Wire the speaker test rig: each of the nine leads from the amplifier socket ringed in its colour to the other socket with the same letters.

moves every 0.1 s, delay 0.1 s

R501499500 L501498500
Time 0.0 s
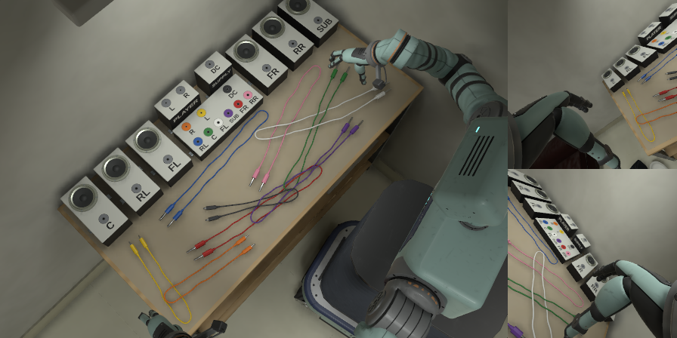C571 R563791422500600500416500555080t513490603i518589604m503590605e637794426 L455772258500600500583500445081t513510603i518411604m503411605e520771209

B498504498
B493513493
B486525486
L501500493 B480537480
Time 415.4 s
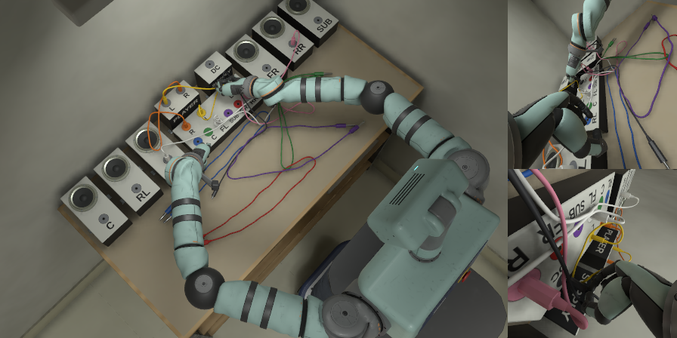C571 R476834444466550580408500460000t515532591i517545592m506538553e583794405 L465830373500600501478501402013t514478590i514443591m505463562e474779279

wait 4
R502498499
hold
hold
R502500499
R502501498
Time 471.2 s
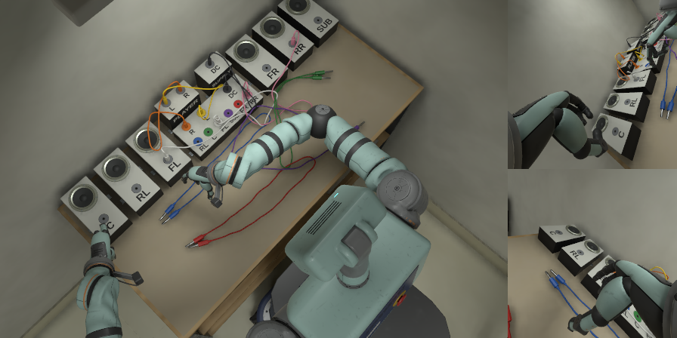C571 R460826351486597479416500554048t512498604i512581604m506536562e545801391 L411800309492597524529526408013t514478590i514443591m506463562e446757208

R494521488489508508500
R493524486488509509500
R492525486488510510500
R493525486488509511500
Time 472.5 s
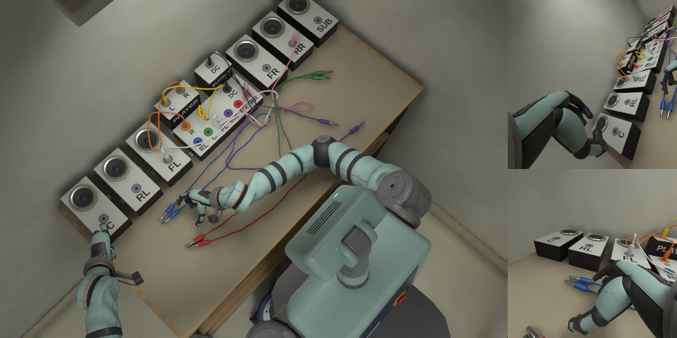C571 R452846340455579458432500573048t512498604i512581604m506536562e551826379 L411800310492597524529526408013t514478590i514443591m506463562e446757209

R491501497494501495500
R488503496493501493500
R488505496492500493500
R493507497495500495500e491494497
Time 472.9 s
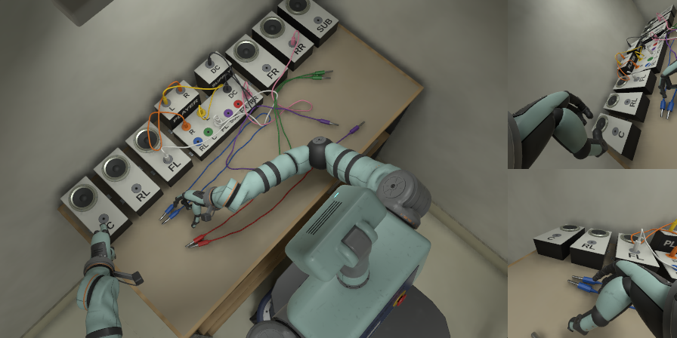C571 R448847339460578453433510574048t512498604i512581604m506536562e547824377 L411800310492597524529526408013t514478590i514443591m506463562e446757208

R500509498498500498500
R505507496
R509505493
R512502489
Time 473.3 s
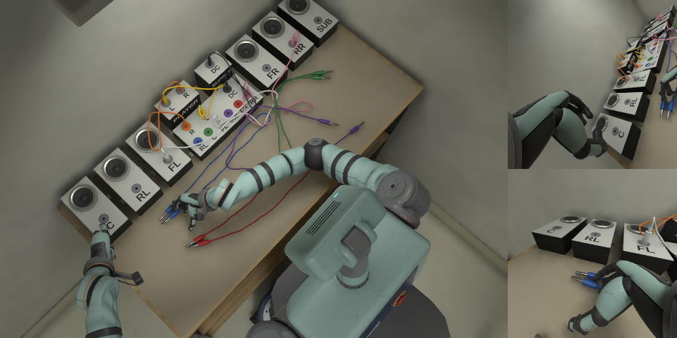C571 R447851337464578449434517573048t512498604i512581604m506536562e545824376 L411800310492597524529526408013t514478590i514443591m506463562e446757208

R513500486
R511498488
R509499491
R506499495
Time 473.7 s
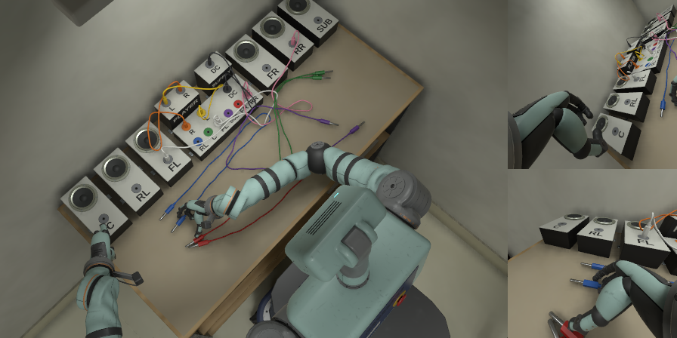C571 R452852332463578449434517573049t512498604i513581604m506536562e547827375 L411800309492597524529526408013t514478590i514443591m506463562e446757208

hold
hold
hold
hold
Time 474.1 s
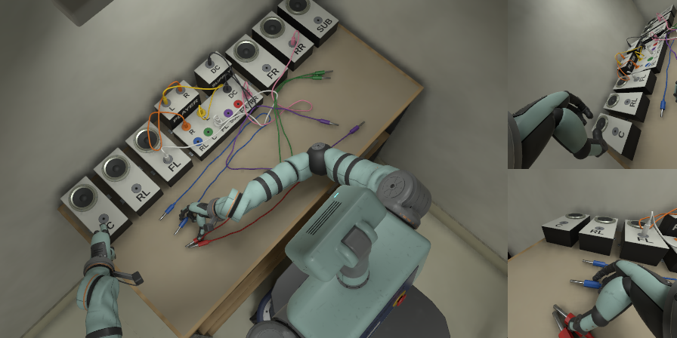C571 R453852331464578449434517573049t512498604i513581604m506536562e548828374 L411800310492597524529526408013t514478590i514443591m506463562e446757209

R501495500t500504497i500494494
R501492501t500509491i500488487
R501489504502500502500t500512487i500489487
R501487509504500504500t501511489i501490492
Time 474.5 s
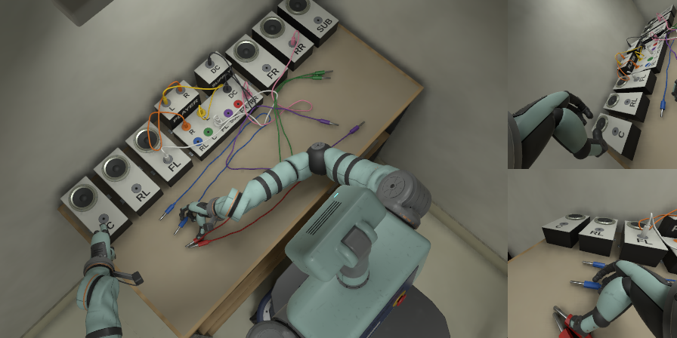C571 R453851331464578449434517573041t513502601i513574599m506536562e548827374 L411800310492597524529526408013t514478590i514443591m506463562e446757209

R501488513506500506500t501510494i501490498
R501490516507500507500t501510498i501489500
R501493513506500505500t501510499i501495500e505496509
R501496510504500504500t500502500i500496500
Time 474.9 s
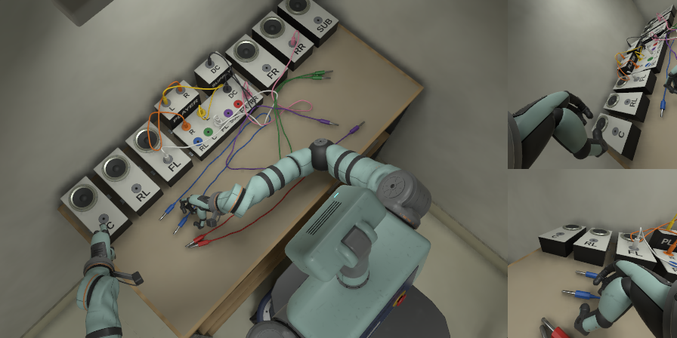C571 R452846336457579455433505574021t514515591i514561592m506536562e550826377 L411800310492597524529526408013t514478590i514443591m506463562e446757209

R501497505502500502500i500498500
Rt500498500
Rt500502500
Rt500504500
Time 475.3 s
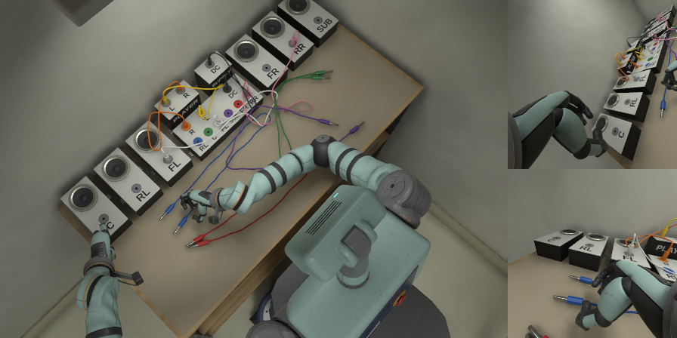C571 R452846339455579458433500574017t514518591i514557592m506536562e551826379 L411800310492597524529526408013t514478590i514443591m506463562e446757208

Rt500501499i500498499
Rt501504498i501495498m500500499
Rt500500499i500499500m499500500
Rt500504499i500497499m500500499
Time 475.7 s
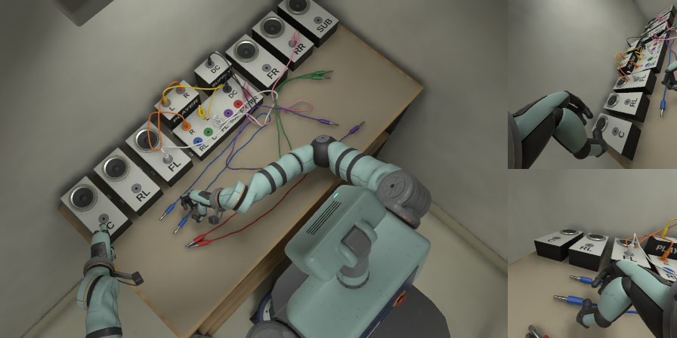C571 R452846339455579458433501574013t514520590i515555591m506536562e551826379 L411800310492597524529526408013t514478590i514443591m506463562e446757208

R501499500500499500500t500500501i499503501m500500501
R499503498500496500500
R495507496500493501500
R491511494500488501500i500501500
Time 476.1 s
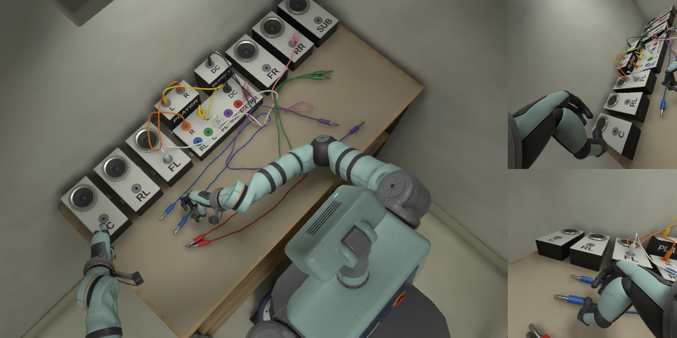C571 R452847339456579457431501572011t514522590i514556591m505536562e551825379 L411800310492597524529526408013t514478590i514443591m506463562e446757208

R490515493500485500500
R492516495500488501500
R495515497500492501500
R499511498
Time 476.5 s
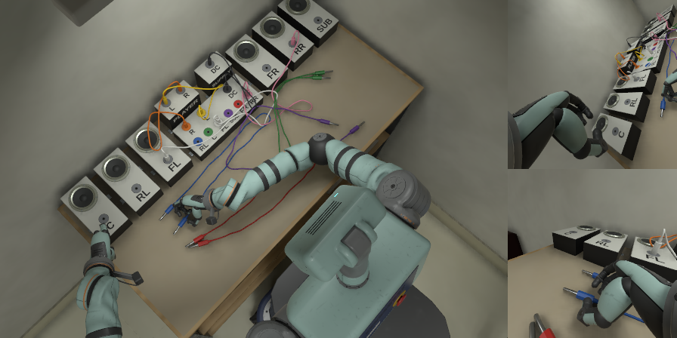C571 R448853336464579450419500558012t514522590i514557591m505536562e549823380 L411800310492597524529526408013t514478590i514443591m506463562e446757208

R501506499
R501502500
hold
hold
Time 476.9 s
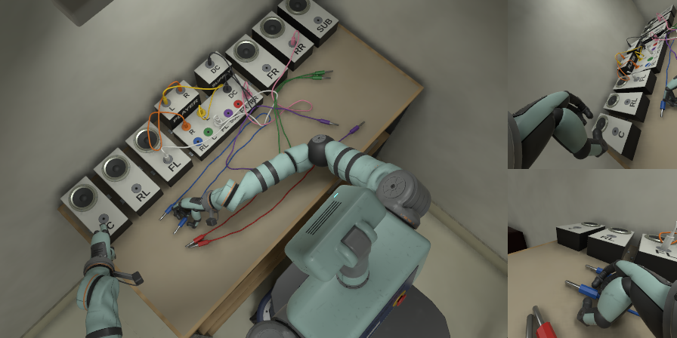C571 R447857336465579449417500555012t514522590i514557591m505536562e549824379 L411800310492597524529526408013t514478590i514443591m506463562e446757208

Rm500501500
Rt500505500i500495500
hold
hold
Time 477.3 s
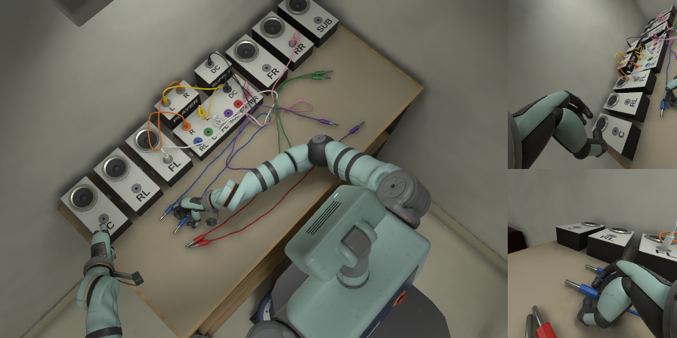C571 R447857336465579449417500556011t514522590i514556591m505537562e549824379 L411800310492597524529526408013t514478590i514443591m506463562e446757208

Ri501495500
Ri501495500
Rt500501500
Rt501498500i500500499
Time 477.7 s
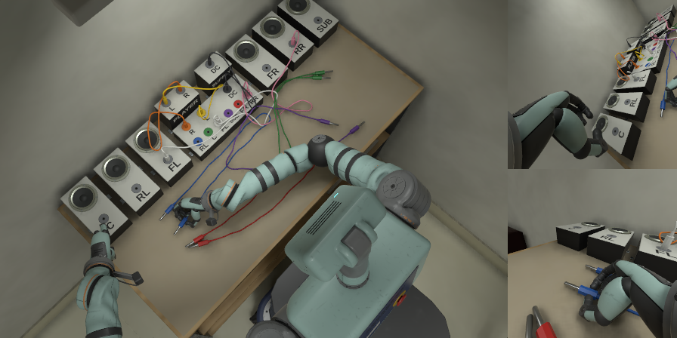C571 R447857336465579449417500556004t514527590i515550592m506537562e549824379 L411800310492597524529526408013t514478590i514443591m506463562e446757208

Rt501507496i501493495m500500499
Rt502516491i503486490m500500497
Rt503521487i504482487
Rt502518490i503484490m500500497
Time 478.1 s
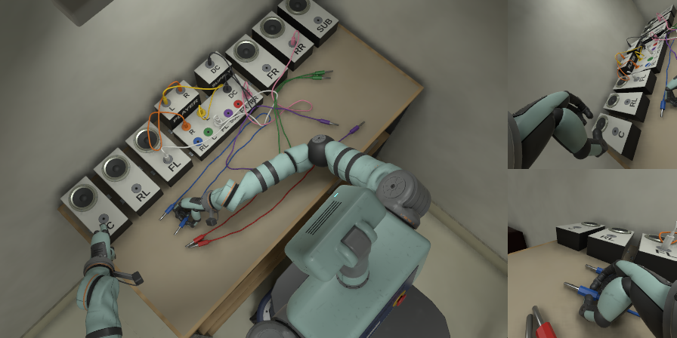C571 R447857336465579449417500556003t515527590i515549591m506537561e549824379 L411800310492597524529526408013t514478590i514443591m506463562e446757208

Rt502515492i503486492m500500497
Rt501511495i502489495
Rt500509495i501490495m500500497
hold
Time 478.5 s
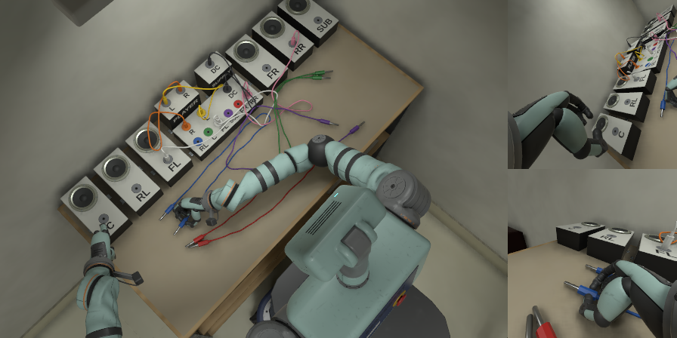C571 R447857336465579449417500556003t515527590i516549591m506537557e549824379 L411800310492597524529526408013t514478590i514443591m506463562e446757208

Rm500500498
Rt500508496i502492496m500500498
Rt500504498i501496498m500500499
Rt500499500i500501500m500500501
